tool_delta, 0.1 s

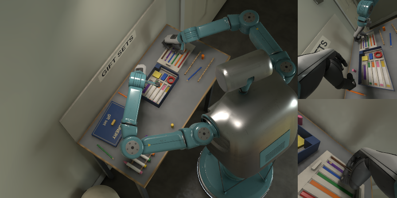R 0 1776 1080, -5 100 -7, -82 0 58, 5, tips 18 32 106, 18 61 108, 7 43 74. L -135 1619 825, 0 100 0, 6 0 -100, 15, tips 17 -25 106, 17 -66 108, 6 -43 74. Base. Camera 1799, -6 91 41, 100 7 0

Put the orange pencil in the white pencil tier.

R500500500500500500499t500500500i500500500m500500500 L473502545500500521494t501496500i501502500m500499500 B500500500
